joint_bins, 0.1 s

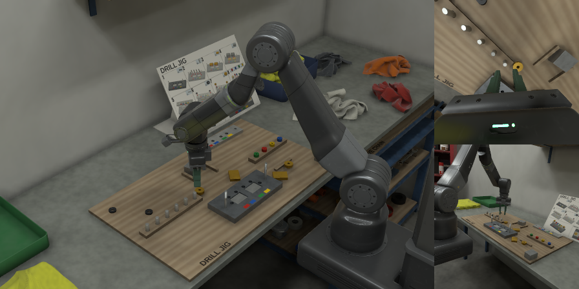R joints -22 46 87 0 47 -28, 552 126 94, 0 0 -100, 76 -65 0, 26. Torso joints 481. Base. Camera -458 1136 1163, 56 -62 -55, -74 -68 0

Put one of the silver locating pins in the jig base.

127 132 128 128 124 129 61 128 128 128 128
